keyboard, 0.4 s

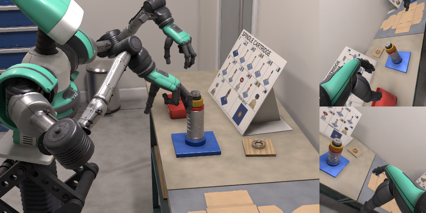R 8 636 1400, 1 100 0, 100 -1 6, 96, tips 15 -12 123, 24 105 124, 6 106 125, -10 40 66, -21 39 59. L 50 633 1789, 0 100 1, -84 -1 55, 63, tips 15 -7 124, 24 -84 125, 6 -87 125, -10 -40 66, -22 -39 60. Camera 875, -1 41 91, 100 2 0

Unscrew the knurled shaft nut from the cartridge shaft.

R> a6 s4 q1 L> d22 r2 s71 e29 x13 thumb 0 -1 0 index 0 2 0 middle 0 3 0
